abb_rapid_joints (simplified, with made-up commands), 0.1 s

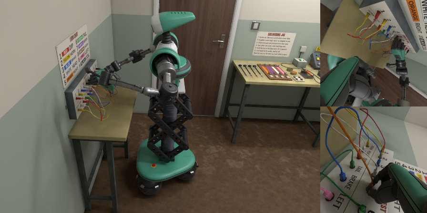R joints 62 21 -75 103 7 -44 -19, 549 118 1012, 92 2 -39, -1 100 1, 0, tips 19 37 124, 17 58 125, 7 45 62, -10 43 56, -22 42 51. L joints -38 76 57 102 140 -95 78, 340 337 1164, -20 -98 3, -38 10 92, 10, tips 15 -29 124, 16 -65 125, 6 -43 74, -10 -40 66, -22 -39 59. Torso joints 291. Base. Camera 36 1625 1768, 1 -85 -52, -100 -3 4
T_ROB_R: MoveAbsJ [61.7,21.2,-74.8,103.2,7.4,-43.6,-18.8], v10, fine, tool0;
T_ROB_R: g_MoveTo 0.0;
T_ROB_R: Set_thumb [19.0,37.4,123.9];
T_ROB_R: Set_index [16.5,57.6,125.0];
T_ROB_R: Set_middle [6.8,45.3,62.3];
T_ROB_R: Set_ring [-9.8,42.7,56.3];
T_ROB_R: Set_little [-21.9,41.5,51.1];
T_ROB_L: MoveAbsJ [-38.5,76.0,57.3,101.6,140.3,-94.7,77.9], v10, fine, tool0;
T_ROB_L: g_MoveTo 10.0;
T_ROB_L: Set_thumb [14.5,-29.0,124.3];
T_ROB_L: Set_index [15.7,-64.7,125.3];
T_ROB_L: Set_middle [5.8,-43.3,73.8];
T_ROB_L: Set_ring [-9.7,-40.3,66.2];
T_ROB_L: Set_little [-21.5,-39.3,59.2];
Set_torso [290.7];
Set_base [0.0,0.0,0.0];

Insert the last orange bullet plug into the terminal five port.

T_ROB_R: MoveAbsJ [62.1,20.8,-74.6,101.0,7.6,-42.4,-19.1], v100, fine, tool0;
T_ROB_R: Set_thumb [18.2,58.4,114.9];
T_ROB_R: Set_index [19.9,36.6,116.1];
T_ROB_R: Set_middle [6.8,45.3,62.2];
T_ROB_R: Set_ring [-9.9,42.2,56.6];
T_ROB_R: Set_little [-21.5,41.5,51.1];
T_ROB_L: MoveAbsJ [-38.5,76.8,56.8,101.0,140.6,-94.4,77.5], v40, fine, tool0;
T_ROB_L: g_MoveTo 10.7;
T_ROB_L: Set_thumb [14.6,-28.8,124.3];
T_ROB_L: Set_index [15.2,-65.0,124.8];
T_ROB_L: Set_middle [5.7,-43.3,73.9];
T_ROB_L: Set_ring [-9.7,-40.3,66.3];
T_ROB_L: Set_little [-21.3,-39.1,59.6];
Set_base [0.1,0.0,0.0];
